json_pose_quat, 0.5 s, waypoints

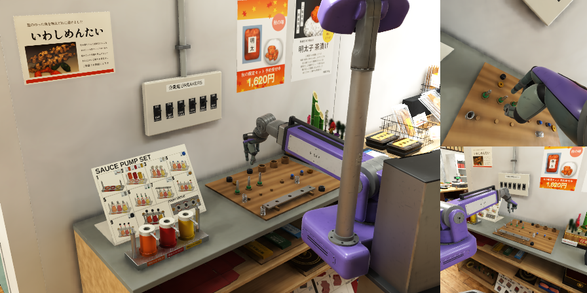R 640 149 185, 0 1 -100, 100 1 0, 12, tips 15 26 121, 15 69 123, 6 37 87, -8 32 78, -18 32 70. Base. Camera -939 933 925, 86 -35 -36, -38 -92 0
{"arm": {"position": [0.640, 0.149, 0.185], "rotation": [0.004, -0.704, -0.710, -0.002], "gripper": 0.012, "thumb": [0.015, 0.026, 0.121], "index": [0.015, 0.069, 0.123], "middle": [0.006, 0.037, 0.087], "ring": [-0.008, 0.032, 0.078], "little": [-0.018, 0.032, 0.070]}, "base": [0.000, 0.000, 0.000]}

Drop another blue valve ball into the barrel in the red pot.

{"arm": {"position": [0.697, -0.042, 0.150], "rotation": [0.003, -0.815, -0.579, 0.001], "gripper": 0.013, "thumb": [0.015, 0.026, 0.122], "little": [-0.018, 0.032, 0.071]}}
